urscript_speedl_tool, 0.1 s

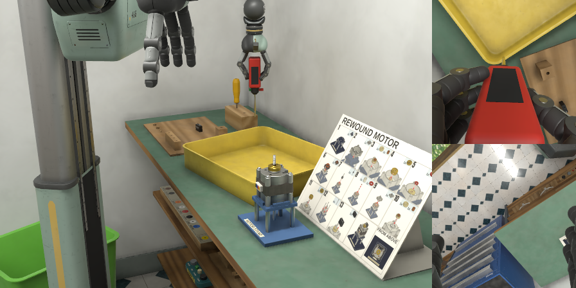R -84 178 904, 0 100 0, 20 0 98, 126, tips 0 -75 145, 23 74 147, 0 74 147, -23 74 147. L 126 445 2050, 0 100 -1, -100 0 9, 35, tips 0 27 145, 23 -24 146, 0 -26 146, -23 -23 146. Base. Camera 1528, -1 32 95, 100 3 0

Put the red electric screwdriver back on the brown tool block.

speedl(in_tool([0.000, 0.000, 0.000, 0.00, 0.00, 0.00]), a=5) # right
rq_move(0) # right
set_thumb([0.000, 0.000, 0.000]) # right
set_index([0.000, 0.000, 0.000]) # right
set_middle([0.000, 0.000, 0.000]) # right
set_ring([0.000, 0.000, 0.000]) # right
speedl(in_tool([-0.278, 0.034, 0.040, 0.06, 0.04, -0.45]), a=5) # left
rq_move(213) # left
set_thumb([0.000, 0.000, 0.000]) # left
set_index([0.000, 0.000, 0.000]) # left
set_middle([0.000, 0.000, 0.000]) # left
set_ring([0.000, 0.000, 0.000]) # left
set_base([0.000, 0.000, 0.00])
